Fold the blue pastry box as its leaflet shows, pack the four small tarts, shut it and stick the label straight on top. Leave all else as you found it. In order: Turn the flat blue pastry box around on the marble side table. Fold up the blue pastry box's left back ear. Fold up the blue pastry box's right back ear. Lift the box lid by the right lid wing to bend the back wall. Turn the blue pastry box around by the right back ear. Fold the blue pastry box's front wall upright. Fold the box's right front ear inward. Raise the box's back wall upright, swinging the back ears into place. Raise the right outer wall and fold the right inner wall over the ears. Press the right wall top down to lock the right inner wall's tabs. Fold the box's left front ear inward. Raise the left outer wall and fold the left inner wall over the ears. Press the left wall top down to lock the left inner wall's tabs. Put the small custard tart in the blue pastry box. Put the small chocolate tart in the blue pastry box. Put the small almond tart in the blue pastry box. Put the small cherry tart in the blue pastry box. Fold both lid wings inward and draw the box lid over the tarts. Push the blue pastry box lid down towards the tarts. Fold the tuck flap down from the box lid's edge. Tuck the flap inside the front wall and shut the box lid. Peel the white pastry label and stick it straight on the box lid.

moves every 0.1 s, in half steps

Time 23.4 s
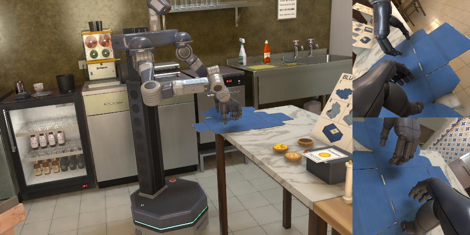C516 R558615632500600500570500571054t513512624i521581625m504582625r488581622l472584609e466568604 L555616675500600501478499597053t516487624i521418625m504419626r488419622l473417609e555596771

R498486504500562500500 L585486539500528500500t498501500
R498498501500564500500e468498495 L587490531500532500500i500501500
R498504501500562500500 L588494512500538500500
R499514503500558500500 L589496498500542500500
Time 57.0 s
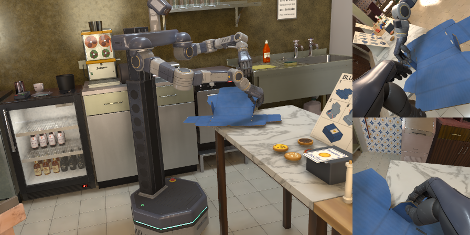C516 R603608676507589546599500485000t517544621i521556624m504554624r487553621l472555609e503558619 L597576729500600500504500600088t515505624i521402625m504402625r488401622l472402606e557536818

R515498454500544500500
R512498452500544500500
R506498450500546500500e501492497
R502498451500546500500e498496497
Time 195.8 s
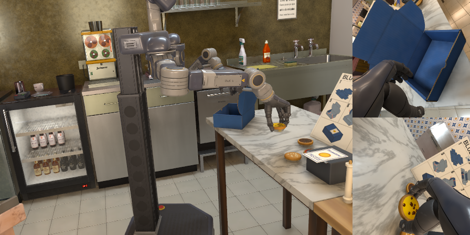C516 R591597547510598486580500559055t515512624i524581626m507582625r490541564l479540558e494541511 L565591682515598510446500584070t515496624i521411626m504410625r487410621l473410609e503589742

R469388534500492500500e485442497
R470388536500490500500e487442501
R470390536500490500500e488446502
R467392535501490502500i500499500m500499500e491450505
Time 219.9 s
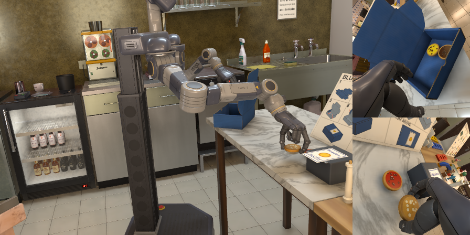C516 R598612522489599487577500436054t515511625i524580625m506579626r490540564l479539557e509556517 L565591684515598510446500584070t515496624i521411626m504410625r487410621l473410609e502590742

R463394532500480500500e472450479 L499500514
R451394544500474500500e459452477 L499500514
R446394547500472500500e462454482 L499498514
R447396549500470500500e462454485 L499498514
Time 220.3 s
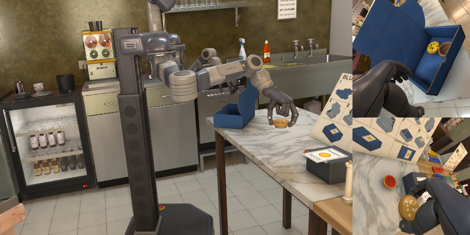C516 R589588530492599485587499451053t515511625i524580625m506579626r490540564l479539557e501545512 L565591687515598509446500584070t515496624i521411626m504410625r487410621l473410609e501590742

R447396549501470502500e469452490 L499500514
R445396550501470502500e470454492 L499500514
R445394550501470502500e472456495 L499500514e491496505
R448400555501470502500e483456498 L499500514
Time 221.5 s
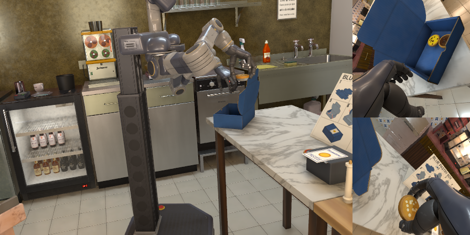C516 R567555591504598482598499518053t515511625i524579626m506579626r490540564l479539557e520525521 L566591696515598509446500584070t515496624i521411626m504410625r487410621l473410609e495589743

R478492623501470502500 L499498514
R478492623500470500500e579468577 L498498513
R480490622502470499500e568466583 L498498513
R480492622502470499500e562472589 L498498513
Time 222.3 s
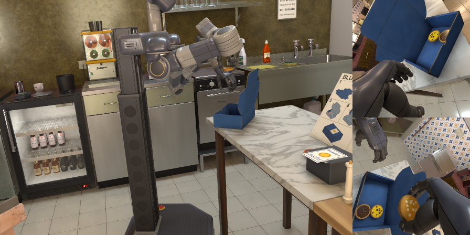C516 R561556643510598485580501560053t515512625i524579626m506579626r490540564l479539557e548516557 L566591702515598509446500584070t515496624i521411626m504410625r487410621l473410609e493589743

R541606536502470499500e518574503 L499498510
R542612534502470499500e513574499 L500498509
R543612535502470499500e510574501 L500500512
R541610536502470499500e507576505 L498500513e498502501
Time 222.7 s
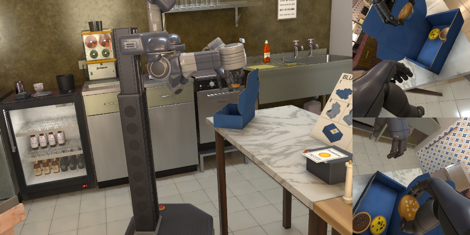C516 R571580652513598488564501577053t515512625i524579626m506579626r490540564l479539557e552532559 L566591705515598509446500584070t515496624i521411626m504410625r487410621l473410609e492589744

R541610536502470499500e503574510 L498498513e496498500
R539610533502472499500e501568513 L497498511e494496501
R525602516502482499500e497562506
R508590502e494554501 L497498499
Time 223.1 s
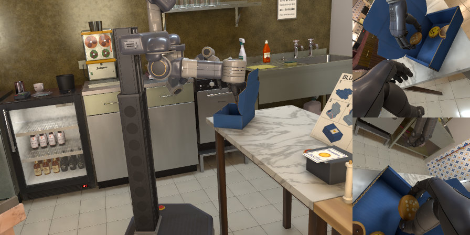C516 R579603660515598491548501588053t515512625i524579626m506579626r490540564l479539557e553546563 L566591708515598509446500584070t515496624i521411626m504410625r487410621l473410609e491588744

R500582496e492546498
R497574495
R498554497
R499534498
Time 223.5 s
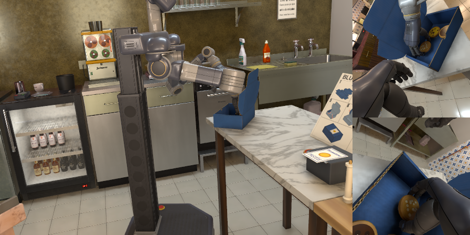C516 R579619659515598491548501588053t515512625i524579626m506579626r490540564l479539557e551555563 L566591708515598509446500584070t515496624i521411626m504410625r487410621l473410609e491588744

R497514499
Rt500501500
R498498497
Rt500499500i500501500m500501500
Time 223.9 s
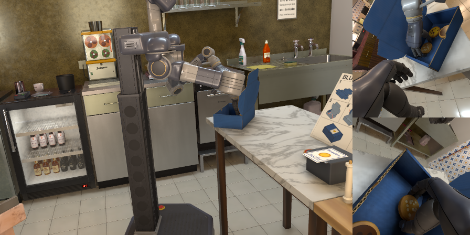C516 R579621659515598491548500588053t515511625i524579626m506579626r490540564l479539557e551557563 L566591708515598509446500584070t515496624i521411626m504410625r487410621l473410609e491588744

Rt500498500i500503500m500503500
Rt500496500i500504500m500504500
Rt500495500i500505500m500505500
Ri500506500m500506500r500500501l500500501
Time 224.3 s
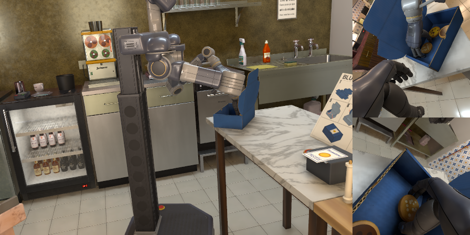C516 R579621659515598491548500588062t515507625i524584626m506584626r490540564l479539557e551557563 L566591708515598509446500584070t515496624i521411626m504410625r487410621l473410609e491588744

Rt500498500r500500502l500500502
hold
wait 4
R498500497
L498498497
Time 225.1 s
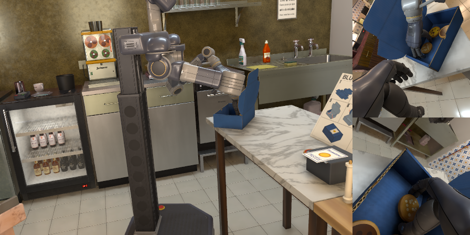C516 R579621659515598491548500588067t515506625i524588626m506588626r490540566l479539559e551557563 L566591708515598509446500584070t515496624i521411626m504410625r487410621l473410609e491588744

hold
hold
hold
R497466499
R496430500t500499500i500502500m500502500e509458495
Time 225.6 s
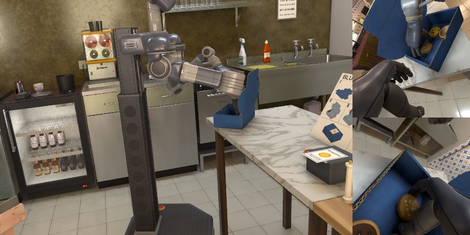C516 R579619659515598491548500588067t515506625i524588626m506588626r490540566l479539559e551556563 L566591707515598509446500584070t515496624i521411626m504410625r487410621l473410609e491588744

R492402502e511440496
R486386499e510434497
R475384480500506500500e501440481
R467392454500512500500e490444458
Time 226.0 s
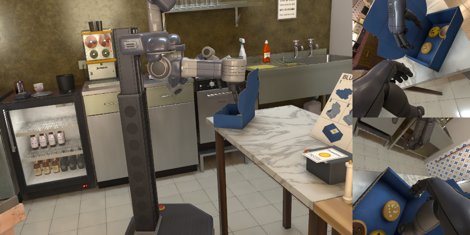C516 R576595658515598491550500587070t515505625i524589626m506589626r490540566l479539559e553542560 L566591708515599509446500584070t515496624i521411626m504410625r487410621l473410609e491588744

R463398438500514500500e480444449
R461402432500516500500e476442449
R461402432500518500500e471444450
R460400433501518502500e466444453
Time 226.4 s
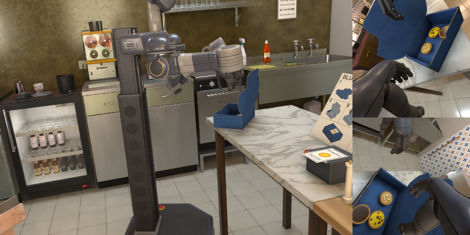C516 R568573644515598490560499580070t515505625i524589626m506589626r490540566l479539559e547529549 L566591707515598509446500584070t515496624i521411626m504410625r487410621l473410609e491588744

R460400433499516503500e463446455
R465404430498516501500e458452455
R476424422498516501500e452472444
R492446410498516501500e446494438
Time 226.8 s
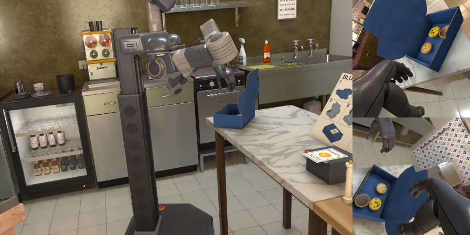C516 R561553628513598488569499572070t515505625i524589626m506589626r490540566l479539559e538520538 L566591707515598509446500584070t515496624i521411626m504410625r487410621l473410609e491588744

R514474395501518502500e436522428
R529498382501518502500e427544424
R534508377500516500500e422552432
R535508379500516500500e423548445
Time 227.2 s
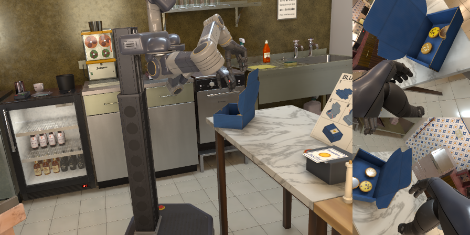C516 R566551603511599487578499563070t515505625i524589626m506589626r490540566l479539559e522528522 L566591707515598509446500584070t515496624i521411626m504410625r487410621l473410609e491588744

R534506382500516500500e428544458
R534506382497516499500e432540465
R534508382497516499500e441532474
R534508382500516500500e446528482
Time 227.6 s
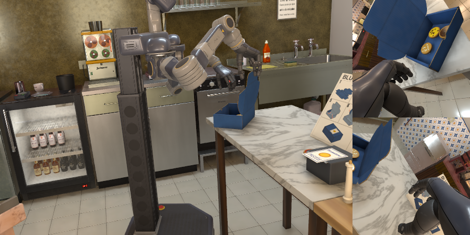C516 R574553577509598485585500553070t515505625i524589626m506589626r490540566l479539559e506537514 L566591707515598509446500584070t515496624i521411626m504410625r487410621l473410609e491588744

R534508382500516500500
R534508382499518498500
R534508382499518498500e472512495
R535510383498516501500
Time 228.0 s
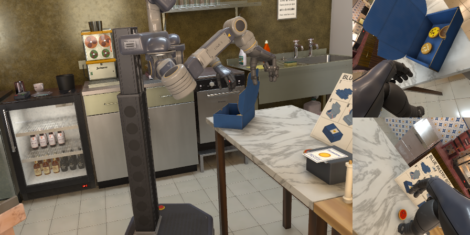C516 R582555550507599485591499541070t515505625i524589626m506589626r490540566l479539559e497542511 L566591707515598509446500584070t515496624i521411626m504410625r487410621l473410609e491588744

R536522397498516501500
R542538416499516498500
R553566447499516498500e515526505
R559592474499516498500e524534509
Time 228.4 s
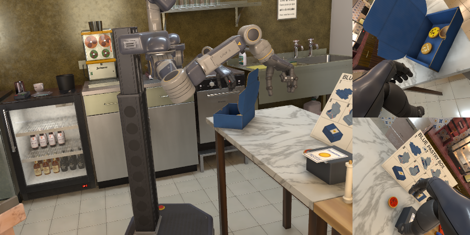C516 R592564531505599484595500530070t515505625i524589626m506589626r490540566l479539559e498546512 L566591707515598510446500584070t515496624i521411626m504410625r487410621l473410609e491588744

R561604486499516498500
R563604489499516498500
R563606489499516498500
R562606488499516498500e542536525
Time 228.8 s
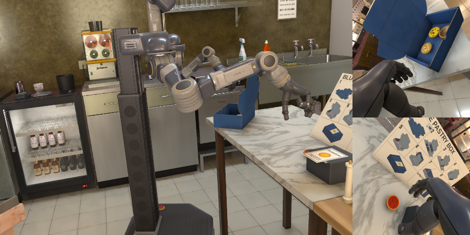C516 R606588527503599483598500518070t515505625i524589626m506589626r490540566l479539559e505557516 L566591707515598510446500584070t515496624i521411626m504410625r487410621l473410609e491588744

R562604488499516498500e544532528
R559596490499516498500e546532532
R537560497499510498500e531518522
Re512508509
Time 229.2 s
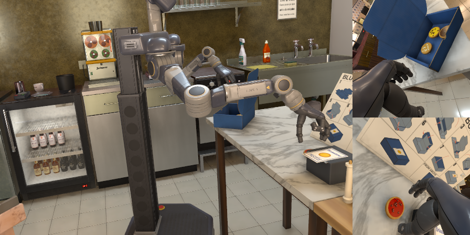C516 R617607524500598483600501508070t515505625i524589626m506589626r490540566l479539559e514562522 L566591707514598510446500584070t515496624i521411626m504410625r487410621l473410609e491588744

hold
R498496504
hold
hold
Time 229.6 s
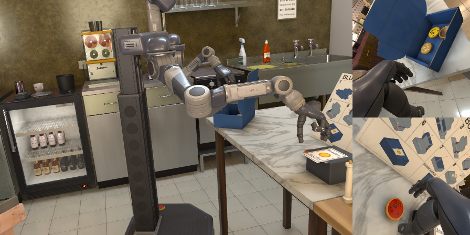C516 R618607524501598482600500507070t515505625i524589626m506589626r490540566l479539559e514563522 L566591707515598510446500584070t515496624i521411626m504410625r487410621l473410609e491588744

R500498504
R500498504
hold
hold
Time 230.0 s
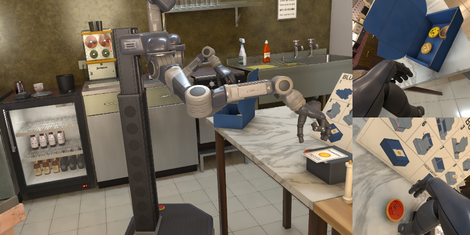C516 R618607525501598482600500508070t515505625i524589626m506589626r490540566l479539559e514563522 L566591707515598510446500584070t515496624i521411626m504410625r487410621l473410609e491588744

R500530500t500499500
R500558500t500501500m500499500r500500499
R498556501t500501500i500499500r500500501
R498538501r499500500
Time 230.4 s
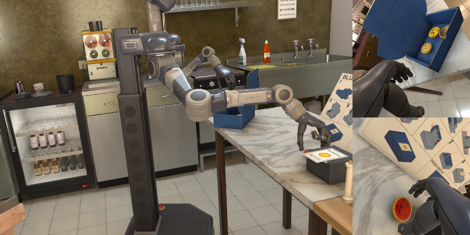C516 R618617525501598483600500507069t515505625i524589626m506589626r490540565l479539559e514567524 L566591707515598510446500584070t515496624i521411626m504410625r487410621l473410609e491588744

R498530501r500500501e500508504
R498526501t500501500m500499500r500500499
R498514501t500499500m500500499r500500501
Rt500501500m500499500r500500499
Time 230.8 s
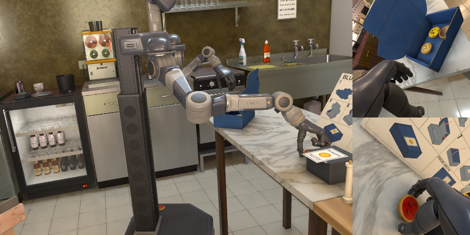C516 R618622525501598483600500508068t515505625i524589626m506588625r490540566l479539559e514569525 L566591707515598510446500584070t515496624i521411626m504410625r487410621l473410609e491588744

Ri500499500l500500499
Rt500502500i500497500m500497500r500500501l500500501
Rt500503500i500496500m500495500r500500501l500500501
Rt500503500i500496500m500495500
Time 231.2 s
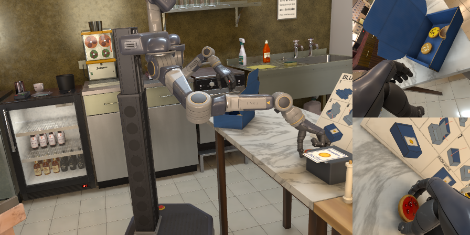C516 R618622525501598483600500507062t515508625i524585626m506584625r490540566l478539560e514569525 L566591707515598510446500584070t515496624i521411626m504410625r487410621l473410609e491588744

Rt500503500i500496500m500495500
Rt500503500i500495500m500495500
Rt500503500i500495500m500495500
Rt500499500i500495500m500498500
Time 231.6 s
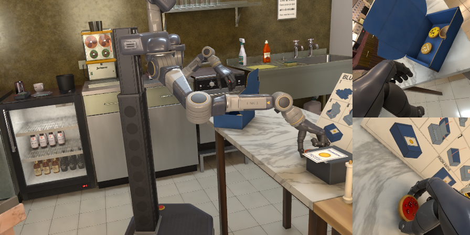C516 R618622525501598483600500507055t515510625i524580626m506579626r490540566l478539560e514569525 L566591707515598510446500584070t515496624i521411626m504410625r487410621l473410609e491588744

Ri500495500m500501500
Rt500501500i500499500m500499500
Rt500503500r500500499l501500499
Rr500500498l501500498
Rm500498500
Rr500500498
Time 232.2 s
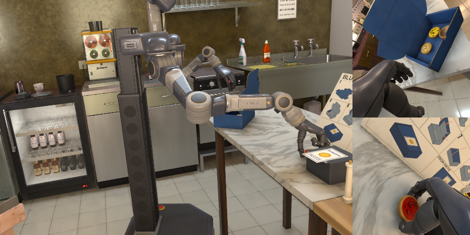C516 R618622525501598483600500507055t515509625i524579626m506579626r490540564l479539558e514569525 L566591707515598510446500584070t515496624i521411626m504410625r487410621l473410609e491588744

Rt500503500
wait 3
R497500499
hold
hold
R497474499t500502500l500501499
R497448502
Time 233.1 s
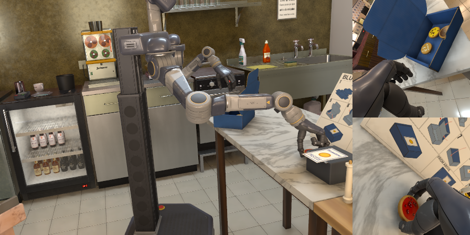C516 R618620525501598483600500507054t515510625i524579626m506578626r490540564l479539558e514569524 L566591707515598510446500584070t515496624i521411626m504410625r487410621l473410609e491588744

R489428513502498499500
R477420529500494500500e487470482
R460426555500488500500e479474480
R446438579500484500500e471486482
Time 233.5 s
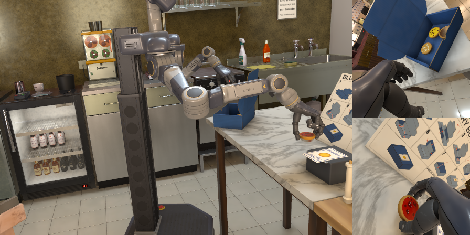C516 R613604531503598483599499512054t515510625i524579626m506578626r490540563l479540557e510563520 L566591707515598510446500584070t515496624i521411626m504410625r487410621l473410609e491588744

R438446588500482500500e473492485
R436446589501482502500e480490489
R439448590501482502500e488488491
R439446590500482500500i500499500e495482491
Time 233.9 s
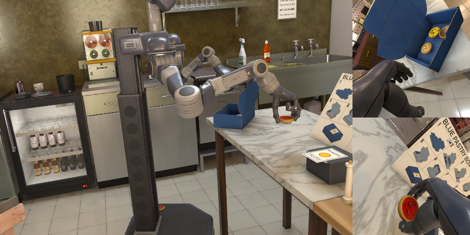C516 R600592551505598483597499526054t515510625i524579626m506578626r490540563l479540557e505561517 L566591707515598510446500584070t515496624i521411626m504410625r487410621l473410609e491588744

R439446590501482502500e503480494
R439446590501482502500e512478498
R439446590501482502500e517474497
R439446590501482502500e525470500
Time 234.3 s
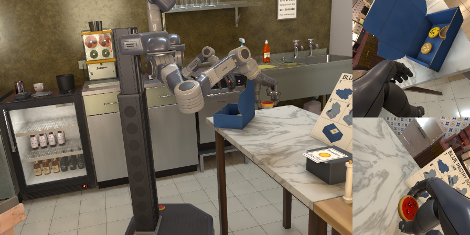C516 R587581571507598483592500539054t515510625i524579626m506578626r490540563l479540557e507556516 L566591707515598510446500584070t515496624i521411626m504410625r487410621l473410609e491588744

R439446590501482502500e535468505
R437446591500482500500e542464508
R439446590500482500500e554458518
R439446590501482502500e559452522
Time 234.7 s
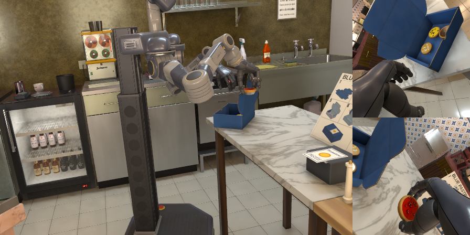C516 R575570588510598484587499549054t515510625i524578626m506578626r490540563l479540557e516547519 L566591707515598510446500584070t515496624i521411626m504410625r487410621l473410609e491588744

R439446590501482502500
R439448588501482502500
R444458587501482502500
R454474589500482500500e565452557
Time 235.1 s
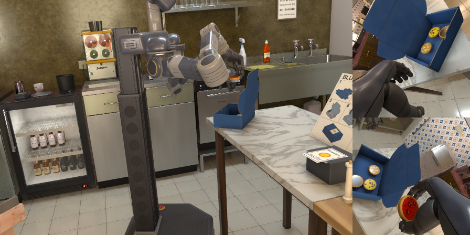C516 R560558610511598486578500562054t515510625i524578626m506578626r490540563l479540557e531536528 L566591707515598509446500584070t515496624i521411626m504410625r487410621l473410609e491588744

R479516588500482500500e559480559
R506558587503482501500e551518556
R515578586503482501500e546532557
R516580585502482499500e544536560 Le502502499
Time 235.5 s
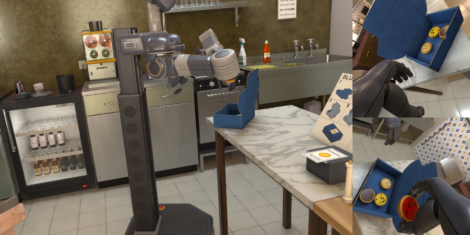C516 R559568630512598488569500573054t515510625i524578626m506578626r490540563l479540557e543536541 L566591707515598510446500584070t515496624i521411626m504410625r487410621l473410609e491588744

R517580587502482499500e538542563
R515580586502482499500e532542565
R515580586502482499500e528540565
R515580586502480499500
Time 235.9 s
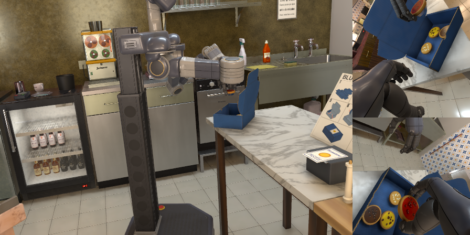C516 R563585650514599490558500581054t515510625i524578626m506578626r490540563l479540557e551544556 L566591707515598509446500584070t515496624i521411626m504410625r487410621l473410609e491588744

R516580585502480499500
R515580579501484497500
R511584547501490497500e501542538
R503586514e492542509
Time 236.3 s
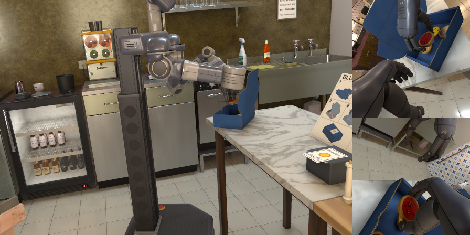C516 R566603666515598491548501587054t515510625i524578626m506578626r490540563l479540557e553553569 L566591708514598509446500584070t515496624i521411626m504410625r487410621l473410609e491588744

R501582497e486548496
R499574494e486544496
R498554497e490530499
R499534498
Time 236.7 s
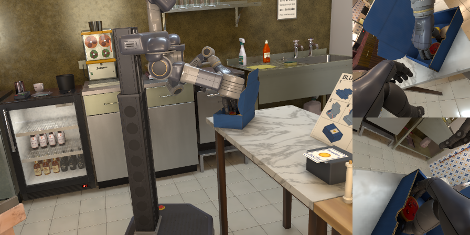C516 R566619666516598492548500588054t515510625i524578626m506578626r490540563l479540557e551561569 L566591707515598509446500584070t515496624i521411626m504410625r487410621l473410609e491588744

R499516498
R499504498i500499500
Rt500501500
Rt500499500i500501500m500501500
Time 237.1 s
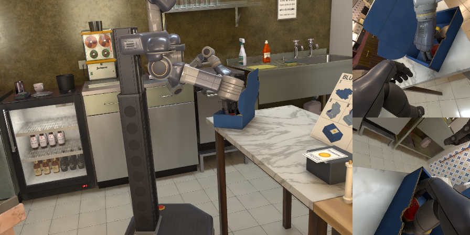C516 R566621666516598492548500588053t515510625i524578626m506578626r490540563l479540557e550563569 L566591707515598509446500584070t515496624i521411626m504410625r487410621l473410609e491588744

Rt500497500i500503500m500503500
Rt500496500i500504500m500504500
Rt500495500i500505500m500505500
Ri500507500m500508500r500500501l500500501
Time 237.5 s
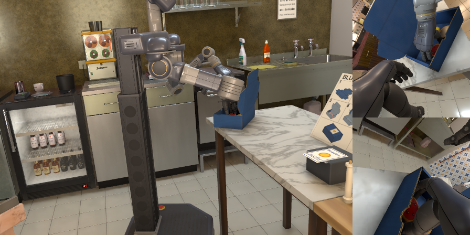C516 R566621666516598492548500588061t515506625i524582626m506582626r490540563l479540557e550563569 L566591707515598509446500584070t515496624i521411626m504410625r487410621l473410609e491588744

Rt500499500m500506500r500500502l500500502
Rt500501500
hold
Rr500500501l500499501
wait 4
R498500497
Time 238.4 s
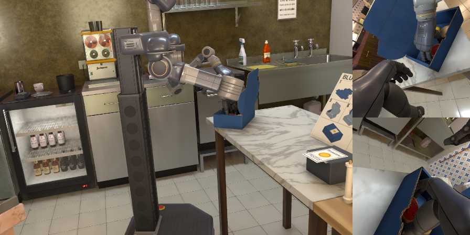C516 R566621666516598492548500588067t515506625i524587626m506588626r490540566l478539560e550563569 L566591707515598509446500584070t515496624i521411626m504410625r487410621l473410609e491588744

hold
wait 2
Li500499500
Lt500504501i501495501m501497501r500507499l500502501
Lt500510500i502491500m501492501r501531490l502519502
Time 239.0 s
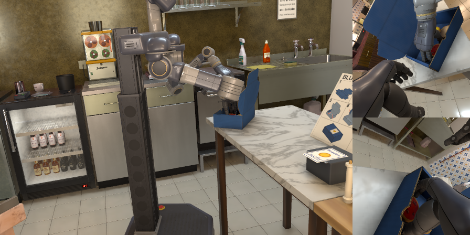C516 R566621666516598492548500588067t515506625i524587626m506588626r490540566l478539560e550563569 L566591707515598509446500584076t515498625i521407626m504408626r487415621l473412609e491588744

Lt500514499i503487499m502487500r502547466l506544489
Lt500512498m502487499r502538451l507548463
Li501494499r501516459l503527452
Lr501502480
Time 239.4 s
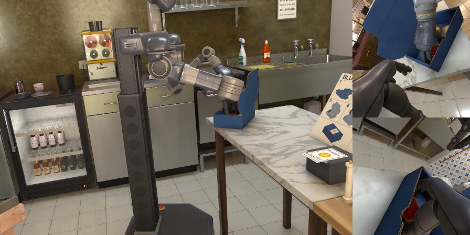C516 R566621666516598492548500588067t515506625i524588626m506588626r490540566l478539560e550563569 L566591707515598509446500584096t515512623i524395625m506394625r489460570l479463568e491588744

Lm500499500l500499487
Lr500500498l501500498
Ll501500498
Lr500500499
hold
Ll500499499
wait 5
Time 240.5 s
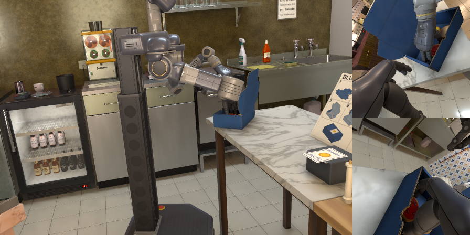C516 R566621666516598492548500588067t515506625i524587626m506588626r490540566l478539560e550563569 L566591707515598509446500584096t515512623i524394624m506394625r490460566l479461560e491588744

R496466498 L504486484495514496500t500497501i500503501m500503500
R493432499t500498500i500502500m500501500 L512472468493528492500t500494501i500506501m500505500
R489404501e516448504 L516468463492532491500t500494501m500506500
R487388498500498500500e517436502 L516468463492532491500t500495501i500502500m500501500r500500499l500500499
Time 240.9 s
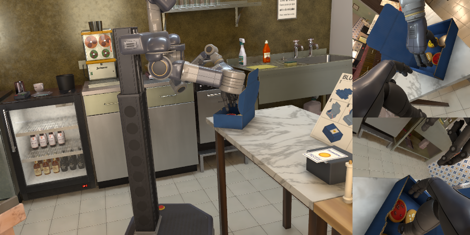C516 R565605666516598492548499588069t515505625i524589626m506588626r490540566l478539560e552556569 L570586701521598501463507593091t515506624i524400625m506399625r490460566l479461560e497586746

R488392467502490496500e502444460 L515468462492532491500t500496500i500503500m500504500r500500499l500500499
R493408431507480492500e480458412 L515470462491532492500t500497500i500501500m500502500
R498418407508472491500 L515468462491530492500t500498500i500501500r500500499l500500499
R497422398508470491500 L515468462492530491500t500494500i500505500m500506500r500500501l500500501
